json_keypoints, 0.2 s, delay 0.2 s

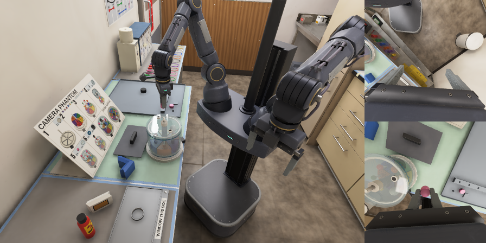R 366 -231 178, 0 0 -100, -38 -92 0, 25. L 397 323 307, 0 0 -100, 0 100 0, 110. Base. Camera 854 459 758, -52 -58 -63, -76 64 4
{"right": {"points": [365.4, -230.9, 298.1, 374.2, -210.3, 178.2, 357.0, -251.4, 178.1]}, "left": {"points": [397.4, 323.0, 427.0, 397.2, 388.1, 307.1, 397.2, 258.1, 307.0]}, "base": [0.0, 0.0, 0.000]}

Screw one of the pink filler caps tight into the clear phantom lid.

{"right": {"points": [416.0, -182.8, 342.4, 415.1, -172.9, 222.4, 417.3, -193.2, 222.5]}, "left": {"points": [397.2, 323.0, 427.0, 397.1, 388.1, 307.1, 397.1, 258.1, 307.0]}, "base": [-0.1, 0.0, 0.000]}
